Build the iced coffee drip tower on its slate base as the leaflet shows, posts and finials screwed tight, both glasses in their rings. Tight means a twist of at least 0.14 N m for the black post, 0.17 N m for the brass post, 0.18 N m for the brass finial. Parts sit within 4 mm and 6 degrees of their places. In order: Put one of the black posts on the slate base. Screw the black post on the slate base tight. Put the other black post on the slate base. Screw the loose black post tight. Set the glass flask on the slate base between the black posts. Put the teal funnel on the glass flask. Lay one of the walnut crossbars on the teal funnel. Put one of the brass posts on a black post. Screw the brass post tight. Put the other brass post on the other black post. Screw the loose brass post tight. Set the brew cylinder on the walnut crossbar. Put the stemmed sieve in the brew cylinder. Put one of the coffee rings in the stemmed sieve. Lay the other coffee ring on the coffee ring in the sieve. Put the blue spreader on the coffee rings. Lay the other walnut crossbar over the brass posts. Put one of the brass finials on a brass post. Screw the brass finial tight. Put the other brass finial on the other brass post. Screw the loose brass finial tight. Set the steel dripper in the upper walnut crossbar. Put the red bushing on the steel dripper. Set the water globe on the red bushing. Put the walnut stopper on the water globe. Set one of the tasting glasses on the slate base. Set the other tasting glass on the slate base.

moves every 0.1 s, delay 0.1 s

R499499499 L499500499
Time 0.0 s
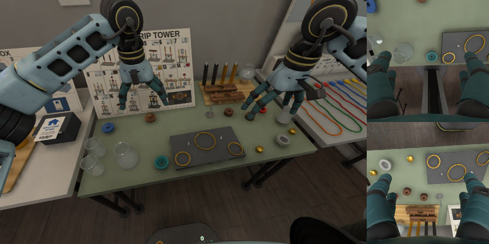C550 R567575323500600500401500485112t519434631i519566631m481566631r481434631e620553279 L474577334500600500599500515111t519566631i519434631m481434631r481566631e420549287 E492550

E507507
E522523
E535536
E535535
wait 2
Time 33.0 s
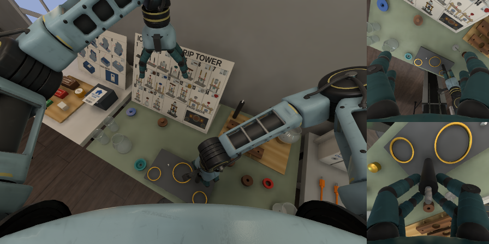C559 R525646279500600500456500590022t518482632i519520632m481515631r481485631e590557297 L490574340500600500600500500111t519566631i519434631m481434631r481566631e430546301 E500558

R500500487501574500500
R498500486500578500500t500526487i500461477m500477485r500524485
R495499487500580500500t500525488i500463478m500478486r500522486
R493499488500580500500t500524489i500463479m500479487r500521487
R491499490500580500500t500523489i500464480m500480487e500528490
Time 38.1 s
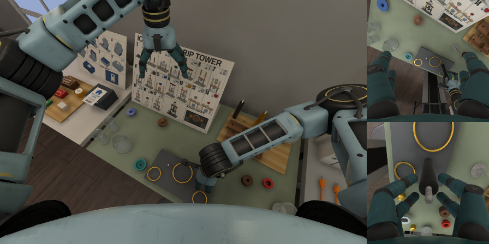C559 R525646276500600500508500600032t518476631i519524631m481523631r481476631e592561296 L490574340500600500600500500111t519566631i519434631m481434631r481566631e430546301 E500558

R498499509500436500500
R497499506500453500500
R498499504500472499500
hold
R500500500
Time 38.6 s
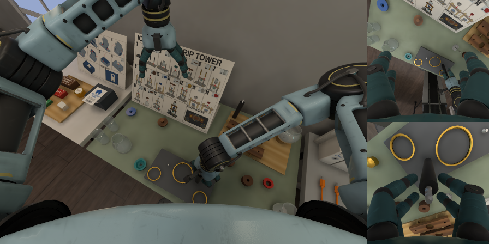C559 R524646279500600500440500580032t518476631i519524631m481523631r481476631e588555298 L490574340500600500600500500111t519566631i519434631m481434631r481566631e430546301 E500558

hold
hold
Rt500505500i500494500m500496500r500505500
R500500498500500501500
Rt500505500i500494500m500496500r500505500
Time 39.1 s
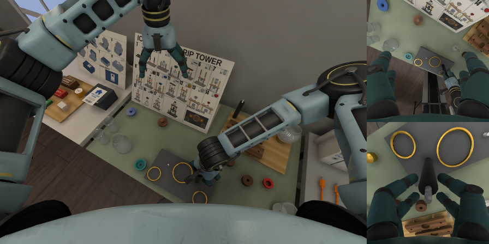C559 R524646280500600500438500579025t518480631i519521631m481521631r481479631e588555298 L490574340500600500600500500111t519566631i519434631m481434631r481566631e430546301 E500558

R500500498500502501500t500505500i500497500m500496500r500505500
R501500497500513500500t500505500i500499499m500496500r500505500
R502500495500528500500t500500499m500496500
R503500492500548500500t500506498i500489497m500493498r500507498
R502500489500564500500t500518492i500471487m500477489r500523488
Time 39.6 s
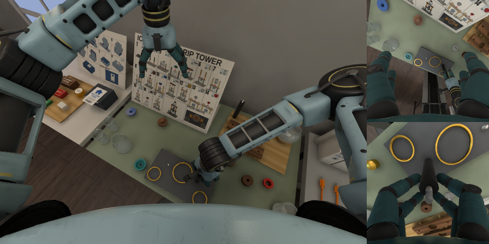C559 R525646278500600500459500591022t518482631i519520631m481515631r481486631e591557297 L490574340500600500600500500111t519566631i519434631m481434631r481566631e430546301 E500558

R501500487500574500500t500528486i500459475m500465477r500535476
R499500486500578500500t500529483i500457471m500467476r500533475
R497500487500579500500t500527485i500459474m500475482r500525482
R494500488500580500500t500525487i500461476m500477484r500523484
R492499490500580500500m500477485r500523485
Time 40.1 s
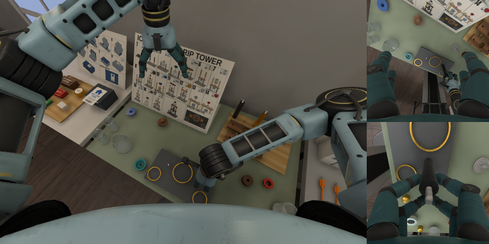C559 R524646274500600500550500587018t518484630i519518631m481506626r481496626e594566293 L490574340500600500600500500111t519566631i519434631m481434631r481566631e430546301 E500558

R490500491500580500500i500462477
R489500494500580500500t500524488m500478485r500522485e497528489
R488500496500581500500
R488500499500581500500
R489500501500579500500
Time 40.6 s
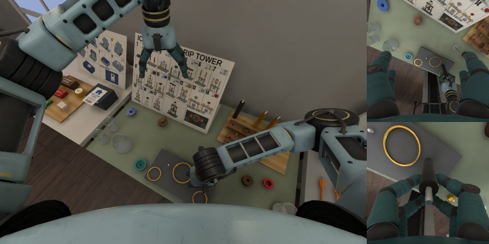C559 R520646272500600500598500482018t518484630i519518631m481506626r481496626e594581288 L490574340500600500600500500111t519566631i519434631m481434631r481566631e430546300 E500558

R491500502500568500500
R494499502500555500500
R496499501500535500500
hold
hold
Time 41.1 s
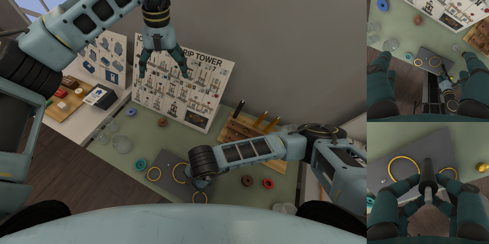C559 R517646274500600500563500422018t518484630i519518631m481506626r481496626e592588283 L490574339500600500600500500111t519566631i519434631m481434631r481566631e430546300 E500558

hold
hold
R499499498500507500500
R499499499500513500500
R499499499500518500500
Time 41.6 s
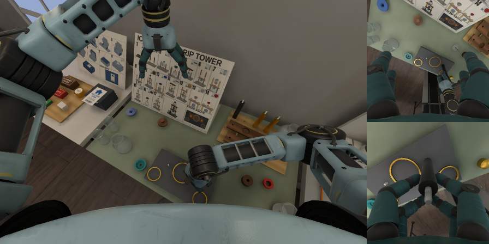C559 R517646274500600500557500418018t518484630i519518631m481506626r481496626e592589283 L490574339500600500600500500111t519566631i519434631m481434631r481566631e430546300 E500558

R498499500500520500500
R498499500500521500500
R498499500500521500500
R499499500500521500500
R499499500500521500500
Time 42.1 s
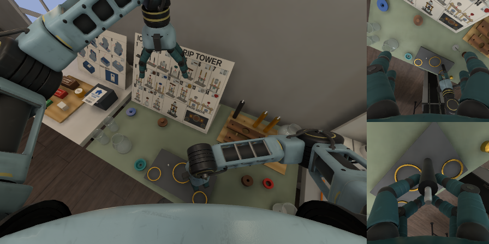C559 R516646275500600500531500405018t518483630i519517631m481506626r481496626e592591281 L490574339500600500600500500111t519566631i519434631m481434631r481566631e430546300 E500558

R499499501500521500500
R499499501500521500500
R499499501500521500500
R499499501500521500500
R499499501500521500500
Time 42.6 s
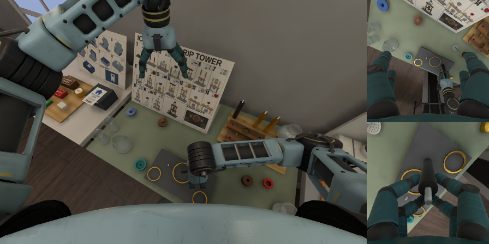C559 R516647277500600500503500400018t518483630i519517631m481506626r481496626e592594279 L490574340500600500600500500111t519566631i519434631m481434631r481566631e430546300 E500558

R500500498500497500500
hold
hold
hold
hold
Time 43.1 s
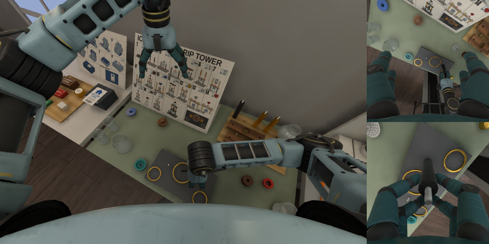C559 R516647277500600500504500400018t518483630i519517631m481506626r481496626e592594279 L490574340500600500600500500111t519566631i519434631m481434631r481566631e430546301 E500558

R500499499500505500500
R500499500500510500500
R500499500500510500500
hold
hold
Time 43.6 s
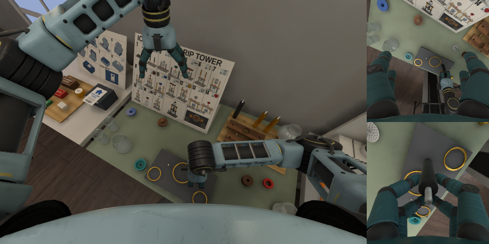C559 R516647277500600500496500400018t517484630i519517631m481506626r481496626e592594279 L490574340500600500600500500111t519566631i519434631m481434631r481566631e430546301 E500558

Ri499463477
Ri499463477
Ri499463477
R500499499500501500500t502525488i498463478
R500499499500504500500i498463477
R500500499500505500500i498463477
R500500499i498463478
Ri498463478
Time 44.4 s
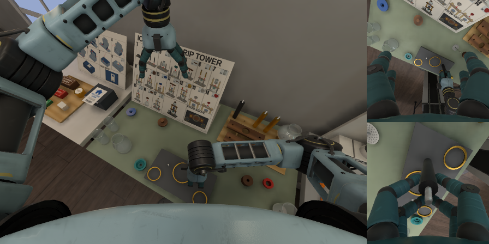C559 R516647277500600500492500400018t518483630i519518631m481506626r481496626e592595278 L490574340500600500600500500111t519566631i519434631m481434631r481566631e430546301 E500558

Ri498463478
Ri498463478
Ri498463478
R500499499t500519492i498471485m500483490r500517490
Rt500507498i499489496m500494497r500506497
Rt500499500i500501500m500501500r500499500
Rt500497500i500503500m500503500r500497500
Rt500495500i500505500m500505500r500495500
R500500499t501489500i500510500m500514503r500484503
Ri500507500m500516503r500483503
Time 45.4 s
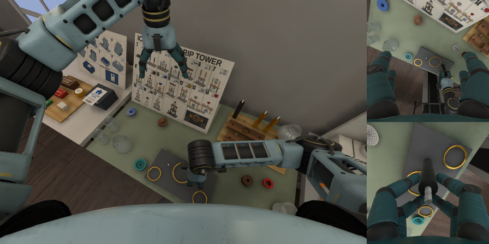C559 R516646277500600500491500400025t518480631i519521631m481509627r481493627e592595278 L490574340500600500600500500111t519566631i519434631m481434631r481566631e430546301 E500558

Rt501495500m500514503r500485503
Rm500509502r500491502
Rt500501500r500495501
Rm500503501r500497501
hold
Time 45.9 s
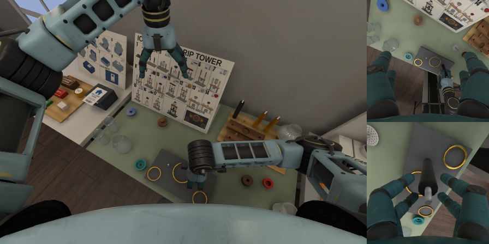C559 R516647277500600500491499400040t519472631i519528631m481527631r481474631e592595278 L490574340500600500600500500111t519566631i519434631m481434631r481566631e430546301 E500558

hold
R500493499r500499500
R500486499
R500477499
R500470499
R499463499e496488513
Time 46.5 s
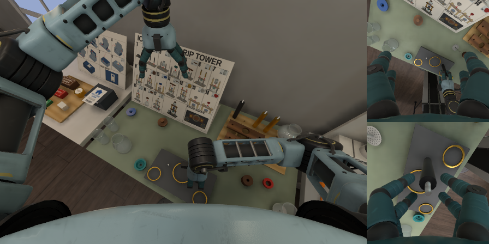C559 R516641277500600500490500400040t519472631i519528631m481527631r481473631e592593280 L490574340500600500600500500111t519566631i519434631m481434631r481566631e430546301 E500558

R501459500e497479520
R505460506e503467524
R512463514e511464520
R524467529
R536471542
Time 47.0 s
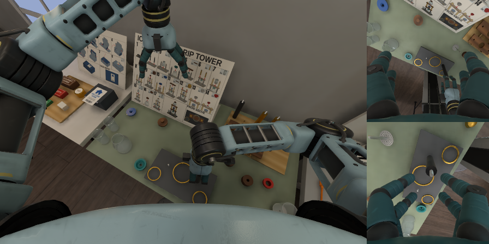C559 R519625281500600500491500400040t519472631i519528631m481527631r481473631e595582287 L490574340500600500600500500111t519566631i519434631m481434631r481566631e430546301 E500558

R547477555
R554482562
R558487565
R560491566
R560494566
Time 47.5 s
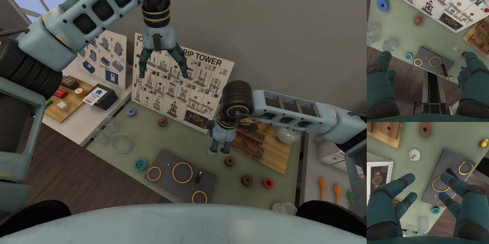C559 R540618305499600499491499400040t519472631i519528631m481527631r481473631e611571280 L490574340500600500600500500111t519566631i519434631m481434631r481566631e429546301 E500558

R559496564
R554497558
R547498550
R536499539
R527499529
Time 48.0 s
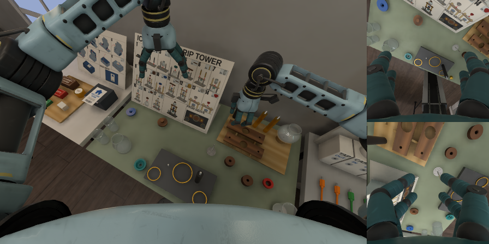C559 R559617327499600499491499400040t519472631i519528631m481527631r481473631e615567276 L490574340500600500600500500111t519566631i519434631m481434631r481566631e429546301 E500558

R516500517
hold
hold
hold
hold
hold
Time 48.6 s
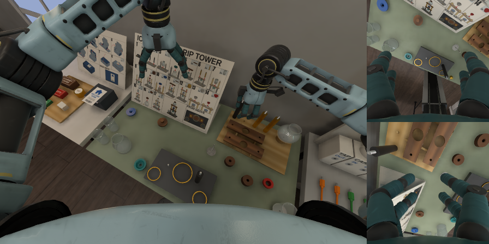C559 R565617333500600500491500400040t519472631i519528631m481527631r481473631e616566276 L490574340500600500600500500111t519566631i519434631m481434631r481566631e429546301 E500558

hold
R498499499
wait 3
R499500499
R499503499e500502501 L499503499e501504500
R499510498e500509501 L499510499e501511500
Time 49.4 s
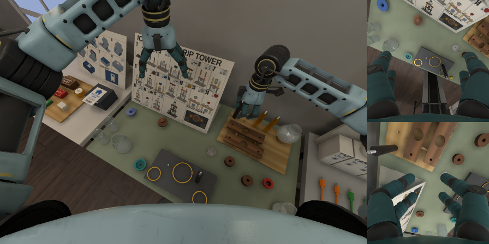C559 R564617333500600500491500400040t519472631i519528631m481527631r481473631e615566276 L490574340500600500600500500111t519566631i519434631m481434631r481566631e429546301 E500558

R499518499e500518501 L499519499e501520500
R499527499e499527500 L499527499e501527500
R499533499e499530500 L499533499e500530500
R499533499e499530500 L499533498e499531500
R499530499e499529500 L499531498e500529500
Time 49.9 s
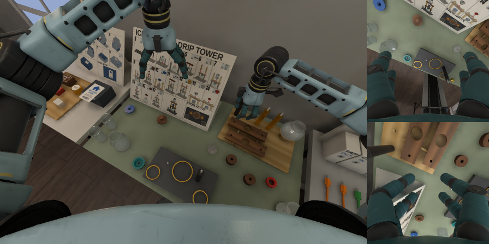C559 R564619333500600499491499400040t519472631i519528631m481527631r481473631e615566276 L490576340500600500600500500111t519566631i519434631m481434631r481566631e429546301 E500558

R500526499e499527500 L499526498e501527500
R500523499e500525501 L499523498e501524500
R500524499e500526501 L499524499e501525500
R499526499e500528501 L500527499e501527500
R499529499e499530501 L500529499e501530500
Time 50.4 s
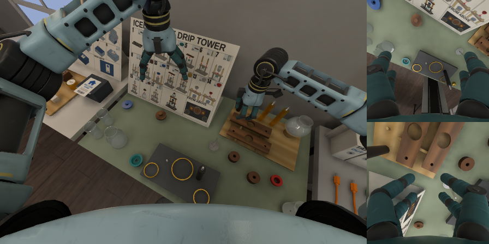C559 R564619333500600500491500400040t519472631i519528631m481527631r481473631e616566276 L490576340500600500600500500111t519566631i519434631m481434631r481566631e429546301 E500558

R499528499e499529501 L500528499e502529500
R499522499e500527501 L499522499e502526500
R499514499e500519501 L499514499e502518500
Re500510501
hold
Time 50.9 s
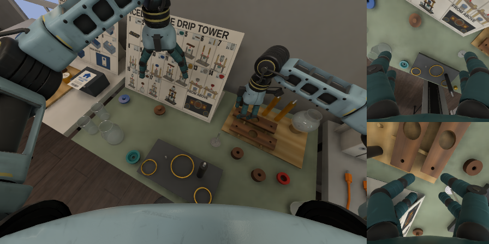C559 R564617333500600500491500400040t519472631i519528631m481527631r481473631e616565276 L490574340500600500600500500111t519566631i519434631m481434631r481566631e429545301 E500558

hold
R503496504500493500500t500498500i500502500m500503500r500497500 L487507496e486498496
R506492511500483500500t500486500i500514500m500515500r500485500 L474514495e471496491
R510488518500469500500t500484500i500516500m500516500r500484500 L454525492e451493482
R512485523501457500500t500488500 L438533489e439497473
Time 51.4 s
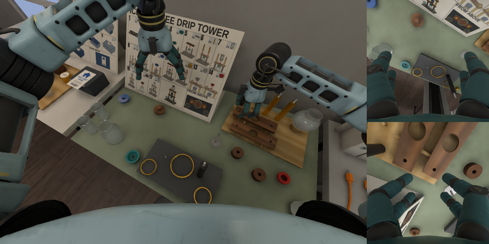C559 R566616336500600499505499400059t519462631i519537632m481537631r481463631e615565277 L483578339500600500600500500111t519566631i519434631m481434631r481566631e422545298 E500558

R514484527501447500500 L426540486
R516482529501441500500 L421543484
R518481531501437500500 L425541486
R519480532501436500500 L433538488
R520480532501436500500 L448530491
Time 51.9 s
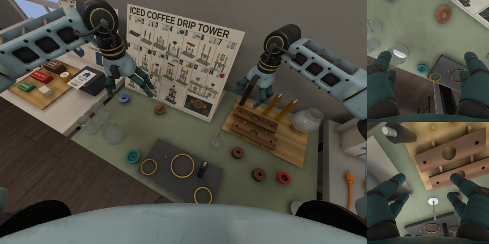C559 R573608348500600499575500434071t519457631i519544631m481543631r481457631e612561282 L455594334500600500600500500111t519566631i519434631m481434631r481566631e398549283 E500558

R520480531501439500500 L462522493
R518482528501445500500 L477513496
R516485524502453500500
R512488518502463500500
R508492512501473500500
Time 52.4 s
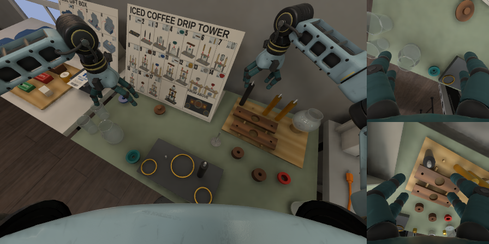C559 R580602359499600500600501502071t519457631i519544631m481543631r481457631e606557288 L445600332500600500600500500111t519566631i519434631m481434631r481566631e392551277 E500558

R505495506501484500500
hold
R501499500
hold
hold
hold
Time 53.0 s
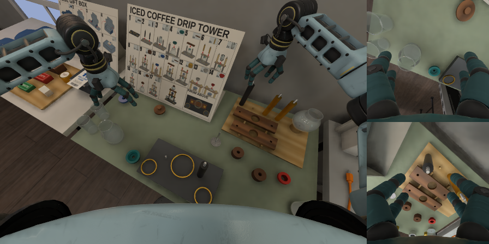C559 R581601361499600500599501516071t519457631i519544631m481543631r481457631e605556289 L445600332500600500600500500111t519566631i519434631m481434631r481566631e392551277 E500558

hold
L500499498
R501499499
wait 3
R499515499500499499500t500506500i500495500m500494500r500506500
R499531499t500512500i500489500m500488500r500512500
R499546499t500512500i500489500r500512500
R500550499t500512500i500489500m500488500r500512500
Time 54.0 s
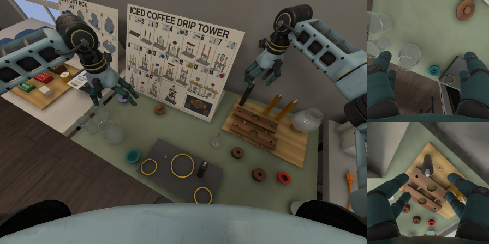C559 R581608361500600500599500517053t519467631i519536631m481535631r481465631e605559289 L445600332500600500600500500111t519566631i519434631m481434631r481566631e392551277 E500558

R500541499t500512500i500488500m500488500r500512500
R500528498t500512500i500488500m500488500r500512500
R500514498t500512500i500487500m500487500r500512500
R500506498t500505500i500487500m500489500r500511500
Rt500505500i500494500m500494500r500505500
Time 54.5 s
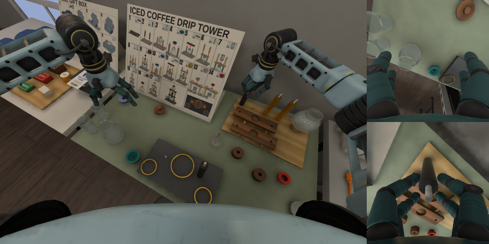C559 R581620361500600500599500517022t519482631i519520632m481518631r481481631e605563288 L445600332500600500600500500111t519566631i519434631m481434631r481566631e392551277 E500558

Rt500502499i500498499m500498499r500501499
Rt500514494i500482492m500483492r500516493
Rt500524488i500466481m500469482r500531482
Rt500527485i500460475m500466477r500535477
Rt500526487m500476483r500525483
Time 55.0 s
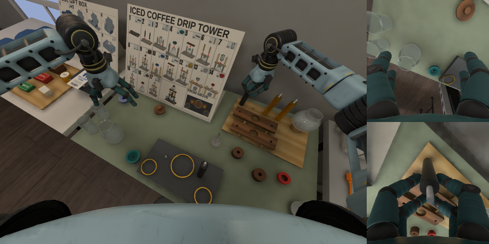C559 R581620361500600500599500517018t519485630i519519631m481504626r481494626e605563288 L445600332500600500600500500111t519566631i519434631m481434631r481566631e392551277 E500558

R500496499i500461476m500477484r500524484
R500490499
R499482499
R499474499
R497469495500495500500
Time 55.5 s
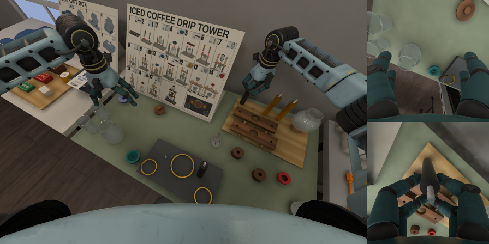C559 R581616361500600500599500517018t519485630i519519631m481504626r481494626e605561288 L445600332500600500600500500111t519566631i519434631m481434631r481566631e392551277 E500558

R492466490500486500500
R481467480500475500500t500524488i500461477
R467471467499464500500
R454477456499457500500
R443485448499452500500
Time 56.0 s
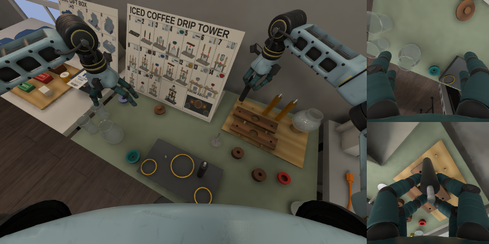C559 R572604353501600500587499549018t519485630i519519631m481504626r481494626e609558286 L445600332500600500600500500111t519566631i519434631m481434631r481566631e392551277 E500558

R436492446499451501500
R432499446499450501500
R430505449499449501500
R428509451499449501500
R427511452499449500500
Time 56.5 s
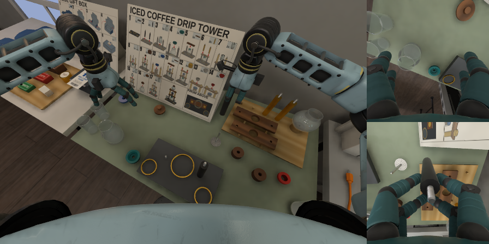C559 R546603333501600501536499593018t519485630i519519631m481504626r481494626e607559287 L445600332500600500600500500111t519566631i519434631m481434631r481566631e392551277 E500558

R426513453499450500500
R425512454499451501500
R425512454499452501500
R426510453499452501500
R427508452499453501500
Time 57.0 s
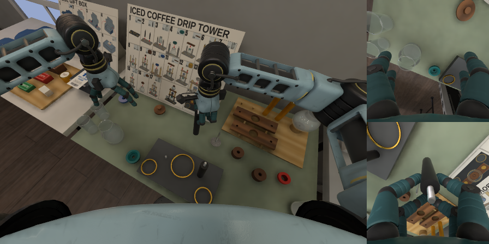C559 R520608317501600501476500597018t519485630i519519631m481504626r481494626e594562295 L445600332500600500600500500111t519566631i519434631m481434631r481566631e392551277 E500558

R432505454499456501500
R440503458499460501500
R452502465499465501500
R464501473500471501500i500461476
R477500482500479501500
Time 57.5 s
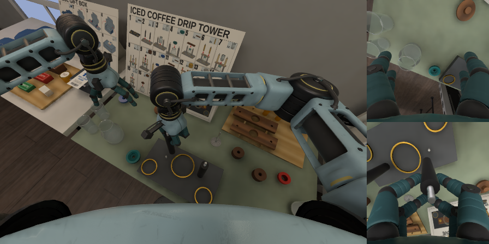C559 R494610300501600500425501566018t519485630i519519631m481504626r481494626e569563302 L445600332500600500600500500111t519566631i519434631m481434631r481566631e393551277 E500558

R488499490500487502500
hold
hold
hold
hold
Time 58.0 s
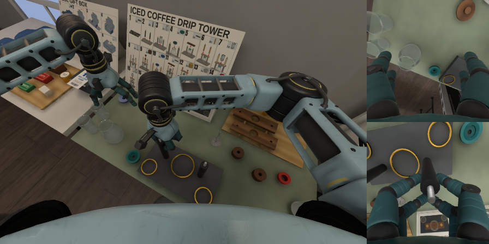C559 R490610297500600500418500557018t519485630i519519631m481504626r481494626e567563302 L445600332500600500600500500111t519566631i519434631m481434631r481566631e393551277 E500558

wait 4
R502500500
R502501500501500501500
R502503500
R502505500502500502500
R502506499
R502506499501500502500i501460475
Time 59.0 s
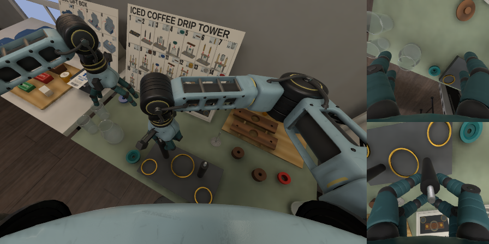C559 R491611298498600501418498557018t519485630i519519631m481504626r481494626e568564301 L445600332500600500600500500111t519566631i519434631m481434631r481566631e393551277 E500558

R501506499
R501505500
R501505499
R501504499
R501499499
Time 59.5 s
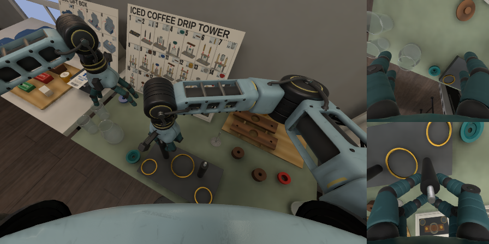C559 R491614298497600502418497557018t519485630i519519631m481504626r481494626e569565301 L445600332500600500600500500111t519566631i519434631m481434631r481566631e393551277 E500558

hold
hold
hold
hold
hold
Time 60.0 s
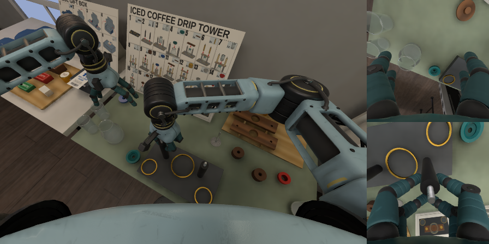C559 R491614298497600502418497557018t519485630i519519631m481504626r481494626e569565301 L445600332500600500600500500111t519566631i519434631m481434631r481566631e393551277 E500558

hold
R501498499
R501497499
hold
R501497500501500501500t499524489i501460474
R502499500
R502501500i501460474
R501503499t500524489i501461475m500477485
